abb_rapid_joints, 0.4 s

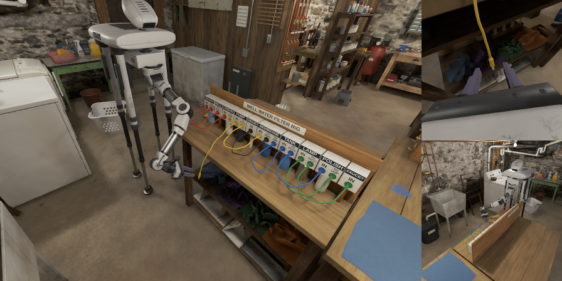R joints -5 78 121 76 132 107 -152, 788 -112 754, 40 78 -48, 91 -40 12, 48. Torso joints 668. Base. Camera 1478 -626 1625, -58 56 -59, 67 74 4
MoveAbsJ [-4.7,78.5,121.0,76.0,132.1,107.0,-152.0], vmax, fine, tool0;
g_MoveTo 48.3;
Set_torso [667.9];
Set_base [0.0,0.0,0.0];

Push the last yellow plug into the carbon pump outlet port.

MoveAbsJ [-4.5,77.5,121.7,74.4,132.7,105.7,-151.8], vmax, fine, tool0;
